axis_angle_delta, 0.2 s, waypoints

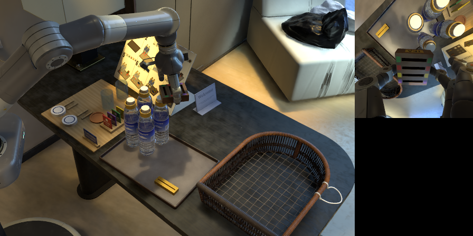R 702 164 1066, 13 1 -99, -2 100 1, 75, tips 0 -52 176, 30 94 176, 0 46 178, -30 94 177. Base. Camera 486 -960 1934, 15 74 -66, 98 -18 2

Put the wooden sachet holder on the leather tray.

position: 3.1 -4.4 -2.7; rotation: 0.00 0.00 1.00 1.5; gripper: 6.0; thumb: 0.0 0.9 -0.1; index: 0.0 0.0 0.0; middle: 0.0 -1.4 -0.2; ring: 0.0 0.0 0.0
base: 0.0 0.0 0.0
